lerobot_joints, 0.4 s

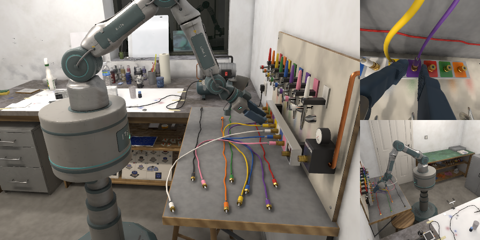R joints -6 49 109 -6 -31 20, 733 93 944, 78 15 -60, 0 97 24, 28. Torso joints 266. Base. Camera 545 -966 1363, -14 91 -38, 99 13 -4
{"j1.pos": -6.4, "j2.pos": 48.9, "j3.pos": 109.2, "j4.pos": -6.3, "j5.pos": -31.2, "j6.pos": 20.4, "grip.pos": 31, "t1.pos": 265.5, "forward.pos": 0.0, "left.pos": 0.0, "turn_left.pos": 0.0}

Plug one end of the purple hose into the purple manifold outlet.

{"j1.pos": -7.0, "j2.pos": 49.9, "j3.pos": 110.2, "j4.pos": -3.3, "j5.pos": -35.6, "j6.pos": 18.4, "grip.pos": 31, "t1.pos": 265.5, "forward.pos": 0.2, "left.pos": 0.1, "turn_left.pos": 0.0}
